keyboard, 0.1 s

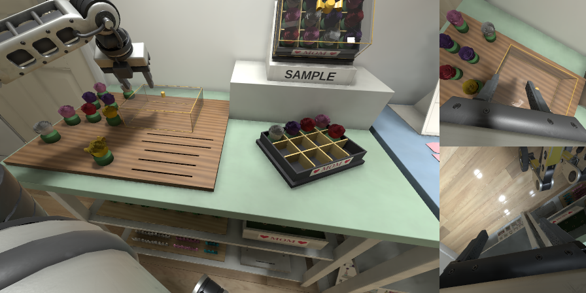R 401 251 -122, 0 100 0, -85 0 53, 110. L -238 217 511, -6 87 50, 99 0 12, 57. Base. Head 32 42. Camera 344, 0 68 74, 100 0 0

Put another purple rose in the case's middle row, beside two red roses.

L> a22 f4 w6 q1
